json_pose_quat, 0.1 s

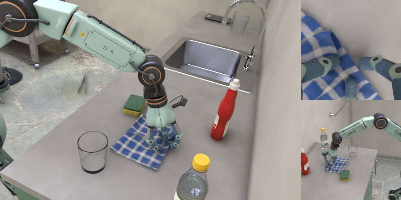R 637 205 928, 32 1 -95, 40 -91 13, 33, tips 0 -27 146, 19 11 146, -21 12 145. Camera 759 -344 1469, -28 78 -56, 91 40 11
{"arm": {"position": [0.637, 0.205, 0.928], "rotation": [0.031, 0.963, 0.215, 0.159], "gripper": 0.033, "thumb": [0.000, -0.027, 0.146], "index": [0.019, 0.011, 0.146], "middle": [-0.021, 0.012, 0.145]}}

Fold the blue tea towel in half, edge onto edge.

{"arm": {"position": [0.641, 0.212, 0.928], "rotation": [0.036, 0.963, 0.216, 0.158], "gripper": 0.040, "thumb": [0.000, -0.031, 0.147], "index": [0.025, 0.014, 0.147], "middle": [-0.026, 0.015, 0.147]}}
